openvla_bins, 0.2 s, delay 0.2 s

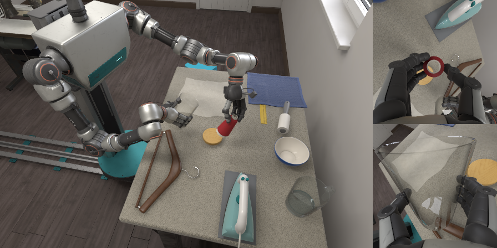R -25 -54 1121, 53 -5 85, 60 73 -33, 92, tips 0 -59 145, 23 50 146, 0 52 146, -23 51 146. L 198 -24 991, -2 95 32, -73 20 -66, 37, tips 0 26 144, 23 -19 145, 0 -29 147, -23 -24 146. Camera 944, -3 -64 -76

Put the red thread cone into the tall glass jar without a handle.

124 130 126 119 109 149 157 128 128 128 128 128 128 128 128 128 128 128 128 116 106 140 127 103 139 45 128 128 128 128 128 128 128 128 128 128 128 128
